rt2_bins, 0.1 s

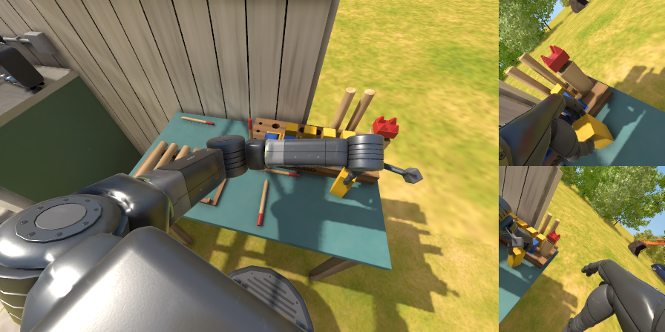R 419 -333 332, 17 5 -98, 95 25 18, 96, tips 15 -12 123, 23 106 124, 6 106 125, -10 40 67, -21 39 60. L 523 -52 104, 0 0 -100, -100 5 0, 41, tips 15 -17 124, 24 -73 126, 7 -73 126, -10 -40 66, -21 -39 59. Base. Head 31 50. Camera 90 36 602, 50 33 -80, 51 -86 -4

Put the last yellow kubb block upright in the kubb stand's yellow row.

0 128 128 128 128 128 128 0 128 128 128 128 128 128 128 128 128 128 128 128 128 128 128 127 128 133 128 128 128 188 128 126 127 128 129 127 128 129 127 128 128 128 128 128 128 128 128 128 128 128
